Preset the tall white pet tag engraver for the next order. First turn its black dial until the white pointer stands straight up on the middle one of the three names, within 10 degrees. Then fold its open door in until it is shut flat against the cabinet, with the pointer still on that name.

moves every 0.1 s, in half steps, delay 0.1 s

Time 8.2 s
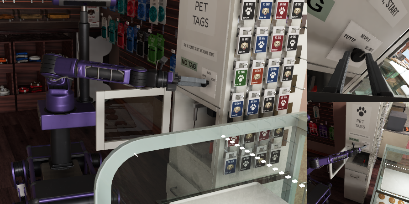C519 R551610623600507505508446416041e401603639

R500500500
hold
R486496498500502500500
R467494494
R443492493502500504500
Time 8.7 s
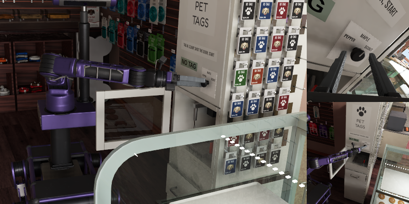C519 R549609623600507504508446416048e400603639

R425494498502500510460
R413498517503500514460
R408504537505500518460
R415510555506500520466
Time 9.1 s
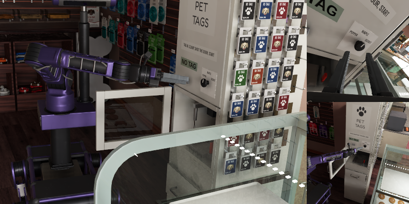C519 R532609624599515504512449415027e386594643

R421514566505500521500
R426516573506500522500
R429514576506498522500
R430514577506498522500
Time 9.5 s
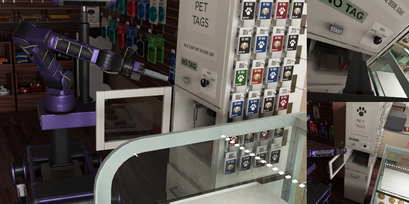C519 R514612639595531504518455413000e371577657

R430514577505498524500
R429516579505498524500
R429516579505498521500
R429516579505498521500e466468600
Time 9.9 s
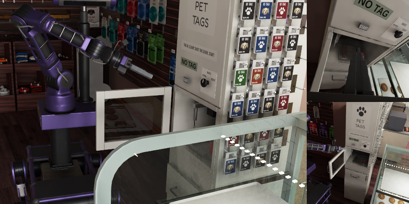C519 R498615655588546506526462411000e364562680

R430520577503498520500e465480590
R437532570503496520500e467488573
R445544558503496517500
R462556541503498514500
